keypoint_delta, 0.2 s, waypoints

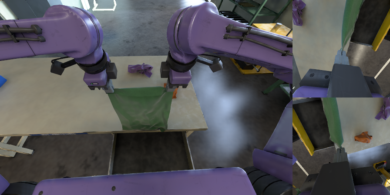R 88 305 264, 0 98 18, -2 -18 98, 3. L -132 306 258, -1 98 18, 3 18 -98, 3. Base. Head -3 54. Camera 1476, 0 81 58, 100 0 0

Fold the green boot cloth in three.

R500527531499499505499500496 L499526530501500505501502496 B500500500
